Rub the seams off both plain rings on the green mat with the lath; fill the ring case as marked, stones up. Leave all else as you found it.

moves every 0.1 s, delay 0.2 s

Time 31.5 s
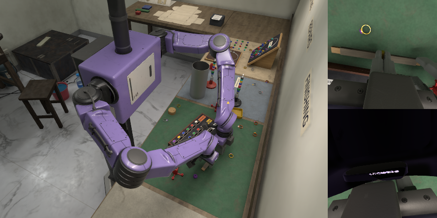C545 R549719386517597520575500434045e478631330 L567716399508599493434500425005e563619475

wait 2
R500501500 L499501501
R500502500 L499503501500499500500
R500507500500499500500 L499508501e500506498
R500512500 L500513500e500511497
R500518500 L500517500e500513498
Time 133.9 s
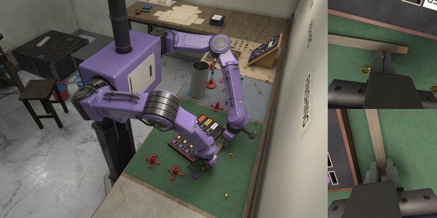C545 R550727388516597520577500436019e498604358 L576724413493600505565500576005e564622479

L509500514503500504500
L530501540503500504500
L535501547503500504500
L514501520503500504500
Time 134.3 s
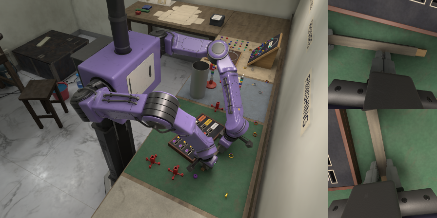C545 R549727387516597520576500436019e498604359 L572724408489599509565500576005e562625471

L488501486504500504500
L466500459504501503500e487510462
L461500452504501503500e484514459
L482500478503500504500e491509478
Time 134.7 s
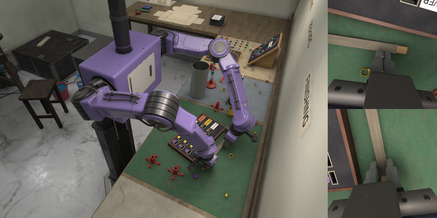C545 R550727388516597520577500436019e498604358 L576724413485598513565500576005e563625475

L509500513503500504500e501504503
L529500540503499505500e509502524
L535501547503500504500
L514502520503500504500
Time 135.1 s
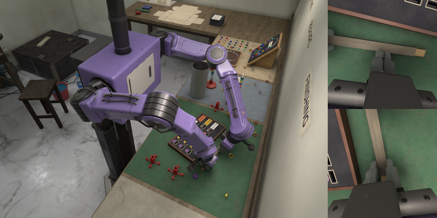C545 R549727387516597520576500436019e498604359 L572724408481597517566500575005e560628467

R500500499500501500500 L488502486504500503500
L467502460504500503500
L461502452503500503500
L481501478502500503500
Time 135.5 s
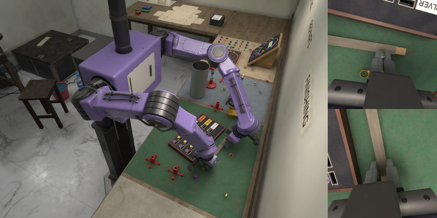C545 R550727388516597520576500435019e498604358 L576724413477595520565500576005e561629471

L508501512501500502500
L530501539
L538501549e515497535
L530499533
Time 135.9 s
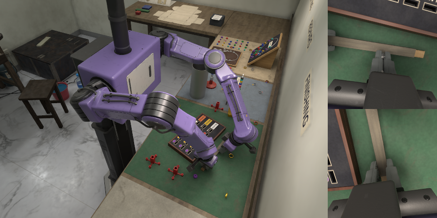C545 R549727387517596520576500435019e498604359 L572724408474594522565500576005e558632463

L516496510
L496494493499501498500
L478493485497500495500
L463495485494500493500
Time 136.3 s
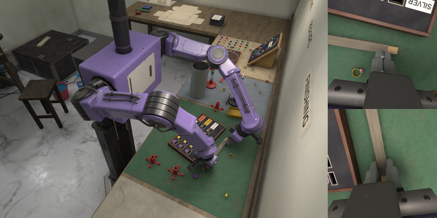C545 R550727388517597520576500435019e498604358 L581723418473594522565501576005e561631471

L455498485493500492500
L455502485492500491500
L460505484492500491500e500487501
L471507485493500492500
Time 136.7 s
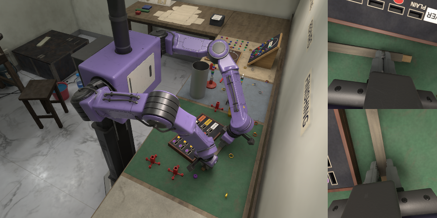C545 R550727388517597520576500435019e498604359 L569722413482597516565500576005e562625472

L481508487494500493500
L492507490
L499505493497500498500
hold
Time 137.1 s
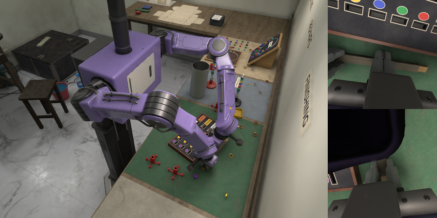C545 R550727388517597520576500435019e498604359 L560724408491599509565499576005e562621472

L502501498
hold
hold
L517501515
L533501532
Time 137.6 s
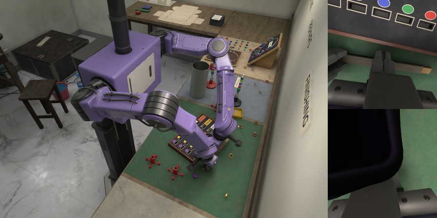C545 R550727387517597520575500434019e498604359 L560725407491599507565500576005e562622471

L546501546
L545501546
L520500520e504501516
L490501488e498502490
